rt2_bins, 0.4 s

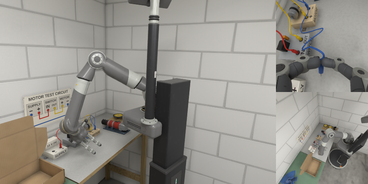R 414 294 959, 49 -54 -68, -87 -34 -36, 0, tips 0 -14 157, 30 125 157, 0 8 160, -30 126 156. Base. Camera -651 848 1561, 69 -69 -22, -71 -71 3

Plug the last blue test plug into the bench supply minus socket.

0 142 132 128 83 129 202 255 128 128 128 128 128 128 128 128 128 128 128 128 128 128 128
